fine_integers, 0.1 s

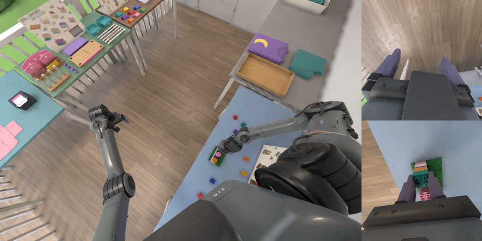R 123 -327 851, -1 0 -100, -91 -41 1, 31. L 607 188 980, 0 0 -100, 0 -100 0, 94. Base. Camera 205 -28 1731, 27 -17 -95, -53 -85 0
12329,-32719,85087,26372,-16970,-59,3056,60695,18762,97957,31412,0,5,9400,0,0,0

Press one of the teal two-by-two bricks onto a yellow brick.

12329,-32718,84287,26359,-16970,-48,0,60680,18819,97954,31416,1,1,9400,-9,2,-3
